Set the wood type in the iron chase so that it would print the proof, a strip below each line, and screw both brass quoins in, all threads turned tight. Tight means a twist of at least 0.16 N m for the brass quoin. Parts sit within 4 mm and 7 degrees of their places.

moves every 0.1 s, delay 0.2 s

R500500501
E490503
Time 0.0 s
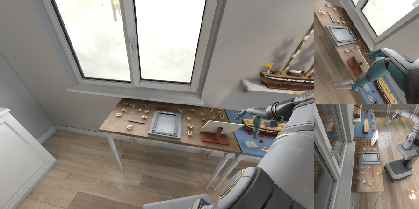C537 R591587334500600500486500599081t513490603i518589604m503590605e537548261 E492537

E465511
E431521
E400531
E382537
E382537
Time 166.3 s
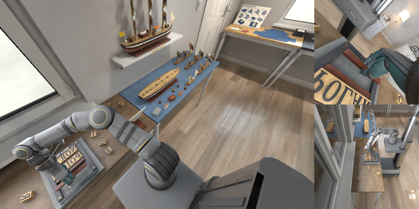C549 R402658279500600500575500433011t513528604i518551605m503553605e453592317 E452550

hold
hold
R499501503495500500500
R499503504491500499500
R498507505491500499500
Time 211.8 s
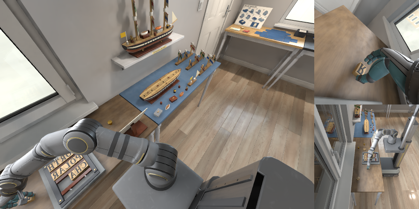C549 R358664257500600500412500452047t513510604i518569605m503569605e447583293 E452550

Rt500505500i500495500m500495500
Rt500505500i500495500m500495500
Rt500505500i500495500m500495500
Rt500504500i500496500m500496500
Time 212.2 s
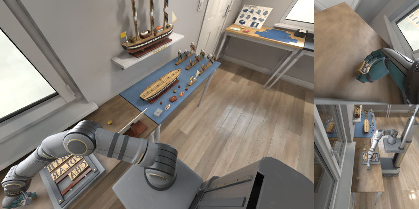C549 R358667257500600501412500452041t513513604i518566605m503566605e446585293 E452550

Rt501509498i500494499m500497499
Rt502521495i500487497m500494498
Rt502529491i499482495m500491497
Rt502525493i499484496m500492498
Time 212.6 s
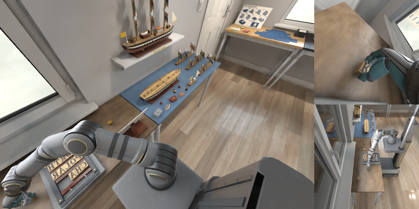C549 R358667257500600501412500452034t513516604i518562605m503563605e446585293 E452550

Rt502523494m501491498
Rt502520495i500486497m501492498
Rt501517496i500489498m500494499
R500498501t501514497i500491498m500495499
R500490501t501511498i500493499m500496499
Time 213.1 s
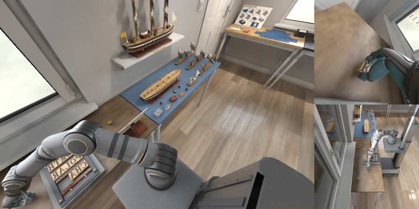C549 R358667257500600501412500452032t513517604i518562605m504562605e446585293 E452550

R501481501t500509498i500494499m500497499
R504470502500495500500t500508499
R509465504500488500500
R518467509500475500500t501510498m500496499
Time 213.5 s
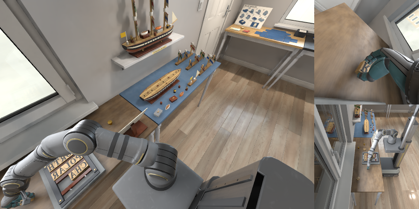C549 R358665257500600501412500452033t513516604i518562605m503563605e447584293 E452550

R527475513500462499500t501512498i499493499
R536484517500449499500t501513498i499492499
R542491520499440499500m500495499
R546496522499434500500
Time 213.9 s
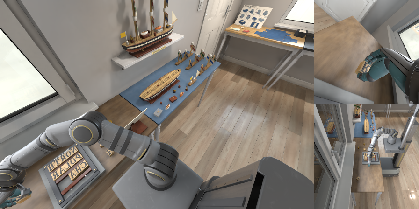C549 R362655259500600501425501434034t513516604i518562605m503563605e450581301 E452550

R547498523498432500500t501512498m500496499
R548499522499432499500t501511498i500493498
R547500522499433499500t501510498
R544500520500437499500t500509499i500494499m501497500
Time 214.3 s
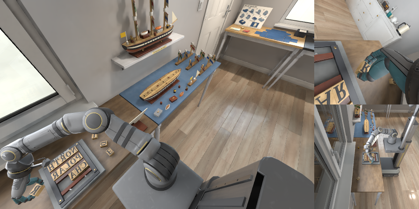C549 R376653266499600501485501401033t513516605i517562605m503562605e451589312 E452550

R539500518500444498500t500510498
R530500514500457498500t501512498i500493499m500496499
R521500510500470498500t501511498
R512500506500483499500t501510498i500493499
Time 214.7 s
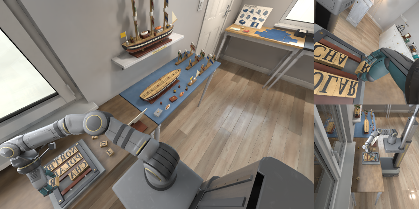C549 R390653272499600500554501416034t513516605i518562605m504563606e449593311 E452550

hold
hold
hold
R501499501
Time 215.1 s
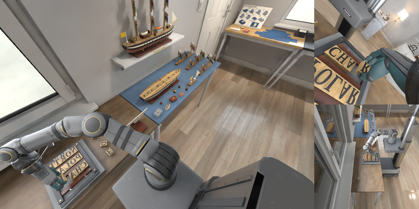C549 R396653275500600500574500433034t513516604i518562605m503562605e449593310 E452550

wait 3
R501511501
R501521502
R502526503
R503522504
